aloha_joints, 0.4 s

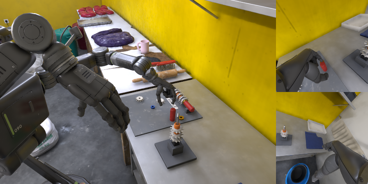R joints 131 24 -80 68 -95 98 -136, 550 -131 424, 0 0 -100, 100 0 0, 96, tips 15 -12 123, 21 106 124, 4 106 125, -13 107 122, -28 104 102. L joints 98 61 -88 87 71 -56 63, 628 353 130, 18 -33 -93, -91 -42 -2, 28, tips 15 -17 125, 15 -76 125, 6 -44 74, -10 -40 66, -22 -39 59. Torso joints 241. Base. Camera 750 -445 731, -27 79 -55, 95 30 -4
[1.718, 1.063, -1.537, 1.516, 1.240, -0.975, 1.107, 0.30, 0.015, -0.017, 0.125, 0.015, -0.076, 0.125, 0.006, -0.044, 0.074, -0.010, -0.040, 0.066, -0.022, -0.039, 0.059, 2.280, 0.422, -1.399, 1.189, -1.652, 1.709, -2.381, 1.00, 0.015, -0.012, 0.123, 0.021, 0.106, 0.124, 0.004, 0.106, 0.125, -0.013, 0.107, 0.122, -0.028, 0.104, 0.102, 0.241, 0.000, 0.000, 0.000]

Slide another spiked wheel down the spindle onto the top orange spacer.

[1.698, 1.256, -1.601, 1.528, 1.309, -0.859, 0.983, 0.29, 0.015, -0.017, 0.125, 0.015, -0.076, 0.125, 0.006, -0.044, 0.074, -0.010, -0.040, 0.066, -0.021, -0.039, 0.060, 2.286, 0.420, -1.398, 1.180, -1.652, 1.713, -2.386, 1.00, 0.015, -0.012, 0.123, 0.021, 0.106, 0.124, 0.004, 0.106, 0.125, -0.013, 0.107, 0.122, -0.028, 0.104, 0.102, 0.238, 0.000, 0.000, 0.000]
